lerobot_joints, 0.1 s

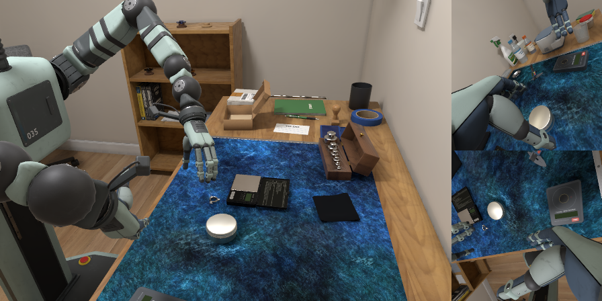R joints 141 41 13 85 -1 -70 60, 499 -230 214, -24 95 -19, 20 -14 -97, 81, tips 13 -10 103, 18 89 104, 3 90 105, -11 91 102. L joints 129 14 36 97 -4 -10 -36, 539 -36 147, -6 -31 -95, -69 70 -18, 81, tips 12 10 103, 17 -88 105, 3 -89 105, -10 -90 102. Torso joints 611. Camera 771 -644 562, -22 84 -49, 97 22 -5
{"right_j1.pos": 141.4, "right_j2.pos": 41.2, "right_j3.pos": 13.3, "right_j4.pos": 85.2, "right_j5.pos": -0.9, "right_j6.pos": -70.3, "right_j7.pos": 59.9, "right_grip.pos": 100, "right_thumb_x.pos": 13.2, "right_thumb_y.pos": -10.4, "right_thumb_z.pos": 102.9, "right_index_x.pos": 17.7, "right_index_y.pos": 89.1, "right_index_z.pos": 104.2, "right_middle_x.pos": 3.2, "right_middle_y.pos": 89.7, "right_middle_z.pos": 105.3, "right_ring_x.pos": -11.0, "right_ring_y.pos": 90.5, "right_ring_z.pos": 102.4, "left_j1.pos": 128.6, "left_j2.pos": 14.3, "left_j3.pos": 36.0, "left_j4.pos": 96.6, "left_j5.pos": -4.3, "left_j6.pos": -9.6, "left_j7.pos": -35.5, "left_grip.pos": 100, "left_thumb_x.pos": 12.3, "left_thumb_y.pos": 10.2, "left_thumb_z.pos": 103.0, "left_index_x.pos": 17.2, "left_index_y.pos": -88.1, "left_index_z.pos": 104.6, "left_middle_x.pos": 3.2, "left_middle_y.pos": -89.3, "left_middle_z.pos": 105.4, "left_ring_x.pos": -10.4, "left_ring_y.pos": -90.0, "left_ring_z.pos": 102.1, "t1.pos": 610.9}

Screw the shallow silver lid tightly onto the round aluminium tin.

{"done": true}
